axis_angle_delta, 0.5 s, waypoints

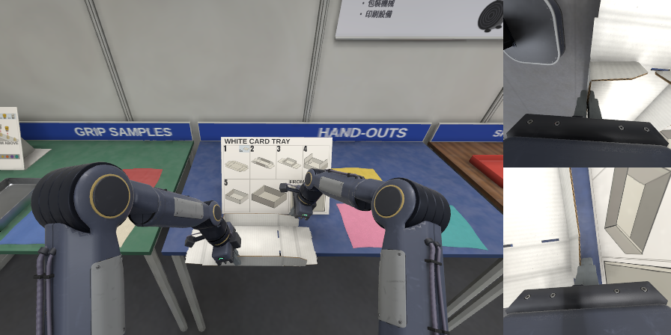R 651 -150 833, 19 25 -95, 98 -5 19, 0. L 469 46 834, 0 -34 -94, 100 0 0, 2. Base. Camera 61 0 1510, 80 0 -61, 0 -100 0

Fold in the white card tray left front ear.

right position: -1.4 0.0 -0.1; rotation: 0.04 0.92 0.38 2.2
left position: 0.0 0.0 0.0; rotation: -0.32 0.54 0.78 0.3; gripper: 0.0
base: 0.0 0.0 0.0
